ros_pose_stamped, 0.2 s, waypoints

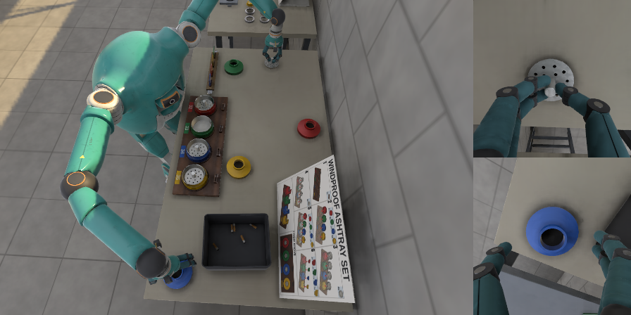R 574 -532 71, 1 0 -100, 51 86 1, 120, tips 0 -69 145, 12 68 147, -12 68 147. L 345 565 36, 0 0 -100, -87 -49 0, 6, tips 0 12 146, 12 -10 147, -12 -11 147. Base. Camera 798 -471 992, -26 39 -88, 84 54 -1
right_pose: {position: {x: 0.5736, y: -0.5318, z: 0.0706}, orientation: {x: 0.262, y: 0.965, z: 0.002, w: 0.003}}
right_gripper: {position: 0.1199}
right_thumb: {thumb_x: 0.0000, thumb_y: -0.0691, thumb_z: 0.1454}
right_index: {index_x: 0.0115, index_y: 0.0678, index_z: 0.1469}
right_middle: {middle_x: -0.0115, middle_y: 0.0681, middle_z: 0.1469}
left_pose: {position: {x: 0.3447, y: 0.5646, z: 0.0357}, orientation: {x: 0.864, y: -0.503, z: -0.002, w: 0.000}}
left_gripper: {position: 0.0058}
left_thumb: {thumb_x: 0.0000, thumb_y: 0.0122, thumb_z: 0.1458}
left_index: {index_x: 0.0115, index_y: -0.0101, index_z: 0.1465}
left_middle: {middle_x: -0.0115, middle_y: -0.0112, middle_z: 0.1469}
base: {forward: 0.0000, left: 0.0000, turn_left: 0.000}

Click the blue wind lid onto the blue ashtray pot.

right_pose: {position: {x: 0.5735, y: -0.5318, z: 0.0707}, orientation: {x: 0.262, y: 0.965, z: 0.002, w: 0.003}}
right_gripper: {position: 0.1203}
right_thumb: {thumb_x: 0.0000, thumb_y: -0.0689, thumb_z: 0.1462}
right_index: {index_x: 0.0115, index_y: 0.0681, index_z: 0.1468}
right_middle: {middle_x: -0.0115, middle_y: 0.0680, middle_z: 0.1470}
left_pose: {position: {x: 0.3465, y: 0.5532, z: 0.0519}, orientation: {x: 0.865, y: -0.502, z: -0.002, w: 0.001}}
left_gripper: {position: 0.0000}
left_thumb: {thumb_x: 0.0000, thumb_y: 0.0043, thumb_z: 0.1425}
left_index: {index_x: 0.0115, index_y: -0.0064, index_z: 0.1450}
left_middle: {middle_x: -0.0115, middle_y: -0.0056, middle_z: 0.1448}
base: {forward: 0.0000, left: -0.0001, turn_left: 0.000}
